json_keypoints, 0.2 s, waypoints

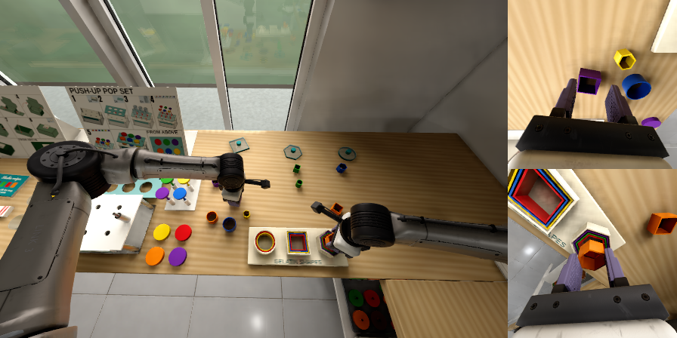R 348 -229 91, 0 0 -100, 90 -44 0, 39. L 470 93 64, -1 0 -100, -99 11 0, 48. Base. Camera 229 7 630, 54 5 -84, 10 -100 0
{"right": {"points": [347.1, -229.4, 210.6, 321.2, -216.2, 90.5, 374.0, -242.4, 90.7]}, "left": {"points": [470.7, 93.4, 184.0, 436.3, 96.7, 64.2, 504.0, 89.2, 63.9]}, "base": [0.0, 0.0, 0.000]}

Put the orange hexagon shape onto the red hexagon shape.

{"right": {"points": [347.3, -229.5, 210.1, 321.5, -216.6, 90.1, 373.4, -242.3, 90.1]}, "left": {"points": [474.8, 100.2, 172.0, 440.6, 104.2, 52.1, 508.3, 96.3, 51.9]}}
